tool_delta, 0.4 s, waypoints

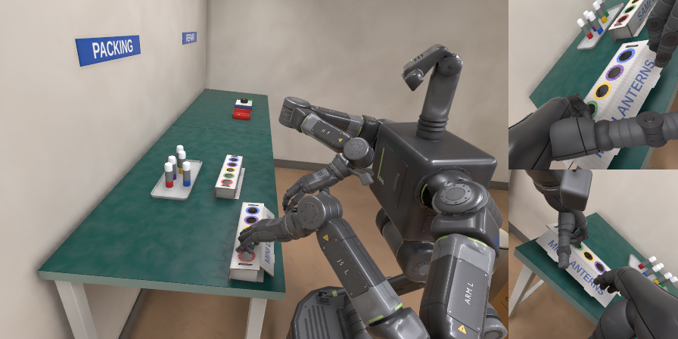R 201 463 650, -7 100 -1, -99 -7 -10, 96, tips 15 -12 123, 21 106 124, 4 106 125, -12 107 121, -28 104 102. L 83 509 513, -1 100 1, 85 1 -52, 77, tips 116 9 52, 23 -81 105, 4 -86 111, -13 -79 106, -32 -103 103. Base. Camera 1366, 5 46 88, 99 -10 0

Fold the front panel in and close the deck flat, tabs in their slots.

R478597503491499503500t500500500i500500500m500500500r500500501l500500500 L499499502499500500499t500500500i500500500m500502501r500500500l500499500 B500500500
